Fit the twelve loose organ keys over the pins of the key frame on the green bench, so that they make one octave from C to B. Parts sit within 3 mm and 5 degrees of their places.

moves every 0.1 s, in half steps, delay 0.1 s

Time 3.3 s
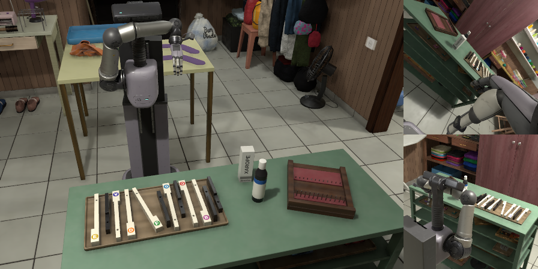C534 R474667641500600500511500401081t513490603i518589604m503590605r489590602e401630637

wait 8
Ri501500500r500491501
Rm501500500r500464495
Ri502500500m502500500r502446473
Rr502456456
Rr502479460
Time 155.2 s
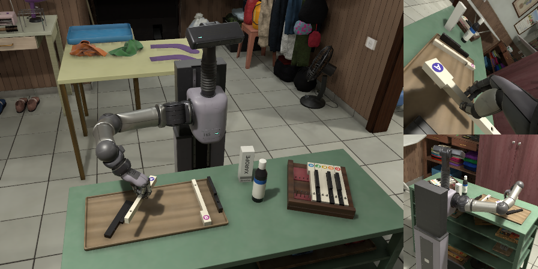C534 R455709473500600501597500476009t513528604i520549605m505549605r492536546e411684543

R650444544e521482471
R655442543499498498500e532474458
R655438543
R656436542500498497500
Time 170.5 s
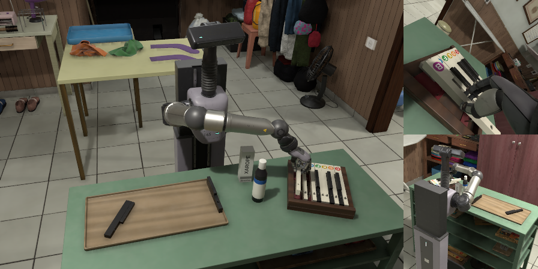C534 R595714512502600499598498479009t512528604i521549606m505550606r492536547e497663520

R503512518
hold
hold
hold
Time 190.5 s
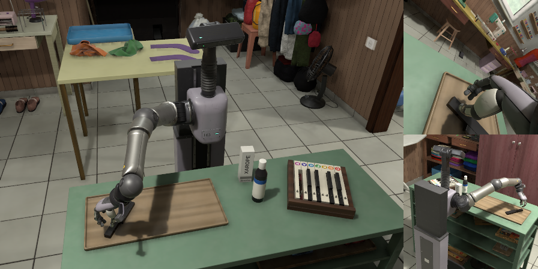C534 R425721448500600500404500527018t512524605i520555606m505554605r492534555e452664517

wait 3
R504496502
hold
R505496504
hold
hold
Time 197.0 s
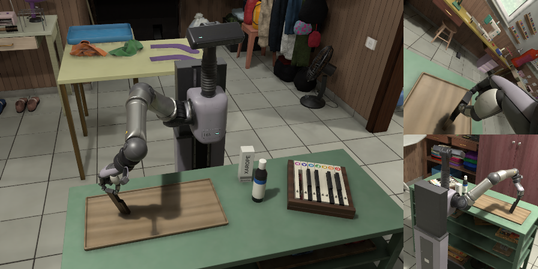C534 R429695464500600499404501526010t513524604i513556605m505536559r492534552e446643535

R524458576e481460567
R520470567e483470556
R515480550
R511490534
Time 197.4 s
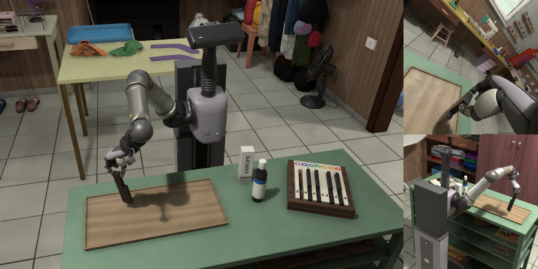C534 R432688475500600499404501526010t513524604i513556605m505536559r492534552e443637545

hold
hold
hold
hold
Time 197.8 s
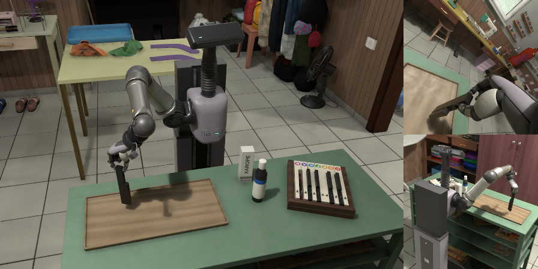C534 R433688478500600499404501526010t513524604i513556605m505536559r492534552e443636547

R515496497500494500500i501497500
R533496492498486501500t500504499i501496499m500500499r500500499
R562496481495474503500
R590496472492462503500i500496499
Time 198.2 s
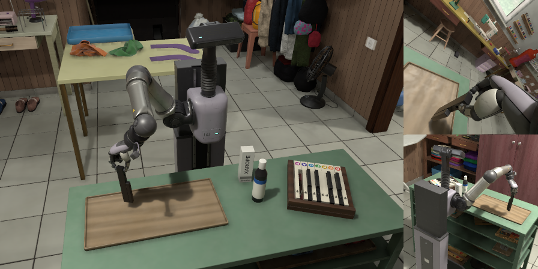C534 R436687477500600499403500522010t513524604i513556605m505536559r492534552e445635547

R616498463490450502500m500500499r500501499e531490493
R634498458487440502500e535492490
R643500457486436500500e535494488
R640504456486438498500e537496486
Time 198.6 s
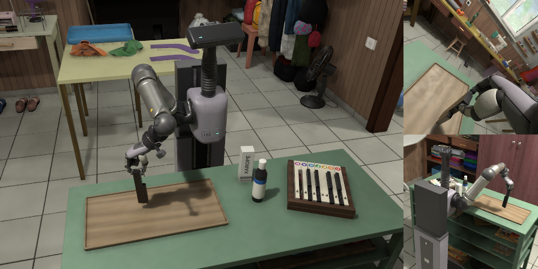C534 R454687471499600493400499495010t513524604i513556605m505536558r492535551e451634545

R623514463488446496500e532498483
R600524469491456497500e525502483
R568528479493470497500e516504484
R541526489496482498500
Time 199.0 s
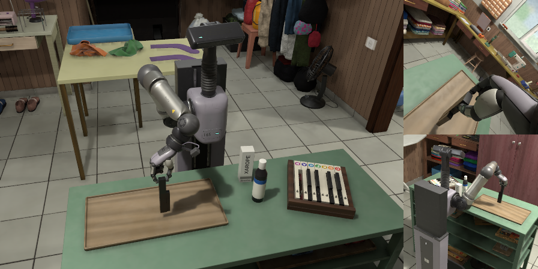C534 R473690465504599487406499466010t513524604i513556605m505536558r492535551e455634542

R519516496
hold
hold
hold
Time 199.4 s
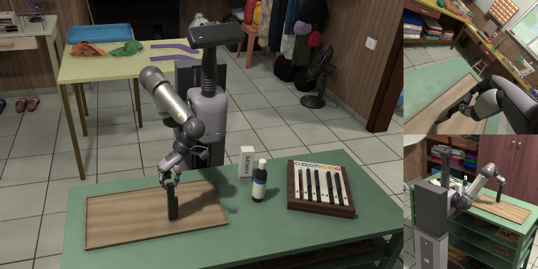C534 R477693464505599486408499461010t513524604i513556605m505536558r492535551e456634542

hold
R501500502497500500500
R501502502494500499500
R502506503491500497500
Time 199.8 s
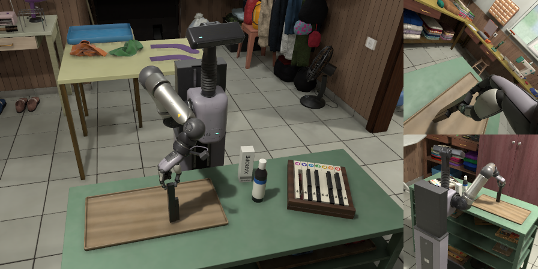C534 R477693464505599486408499461010t513524604i513556605m505536558r492535551e456634542

R501508504485502496500
R501510504484502494500
R501510504484502494500
R501508504488502496500
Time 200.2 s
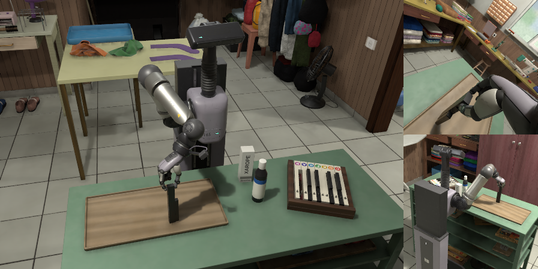C534 R476695464508597478408499462010t513524604i513556605m505536558r492535551e454633544

hold
hold
hold
hold
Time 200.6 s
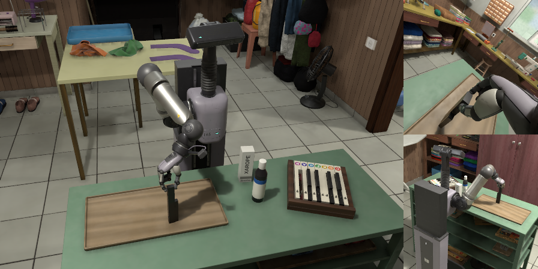C534 R476695464509596474407498463010t513524604i513556605m505536558r492535551e454633545

hold
R503500500
Rt500501500i500498500
Rt500499500i500501500
Rt500498500i500502500
Rt500497500i500503500
Rt500496500i500504500
Rt500493500i500506500m500500502r500499502
R501498502i500505500m500500503r500499503
